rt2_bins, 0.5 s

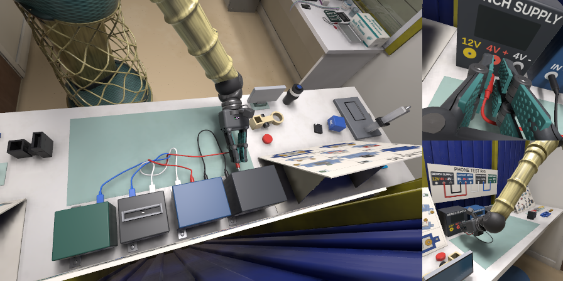R 969 -79 866, 75 -52 -41, -57 -82 0, 10. Base. Camera 980 -389 1426, -17 45 -88, 73 65 20

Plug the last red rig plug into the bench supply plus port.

0 139 119 128 127 125 132 255 128 128 128
